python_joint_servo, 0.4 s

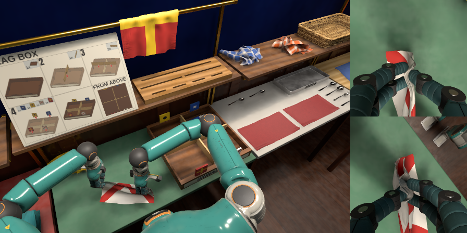R joints 96 42 -78 115 85 -84 -49, 375 -29 879, -1 1 -100, -79 62 1, 0, tips 0 -9 146, 12 5 148, -12 4 147. L joints 94 52 -77 98 88 -82 -152, 495 123 879, 1 -1 -100, 79 -61 1, 0, tips 0 8 146, 12 -8 148, -12 -6 147. Torso joints 451. Base. Camera -80 83 1795, 61 -35 -71, -48 -88 2
right.servo_j([1.682, 0.734, -1.359, 2.007, 1.492, -1.462, -0.847])
right.gripper.move(0.000)
right.move_thumb(0.000, -0.009, 0.146)
right.move_index(0.012, 0.005, 0.148)
right.move_middle(-0.012, 0.004, 0.147)
left.servo_j([1.643, 0.908, -1.344, 1.702, 1.540, -1.430, -2.655])
left.gripper.move(0.000)
left.move_thumb(0.000, 0.008, 0.146)
left.move_index(0.012, -0.008, 0.148)
left.move_middle(-0.012, -0.006, 0.147)
torso.move(0.451)
base.move(0.000, 0.000, 0.000)

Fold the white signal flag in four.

right.servo_j([1.622, 0.770, -1.389, 1.935, 1.440, -1.417, -0.961])
right.move_thumb(0.000, 0.022, 0.128)
right.move_index(0.012, -0.019, 0.134)
right.move_middle(-0.012, -0.018, 0.134)
left.servo_j([1.621, 0.791, -1.363, 1.532, 1.502, -1.397, -2.713])
left.move_thumb(0.000, -0.022, 0.128)
left.move_index(0.012, 0.018, 0.134)
left.move_middle(-0.012, 0.017, 0.134)
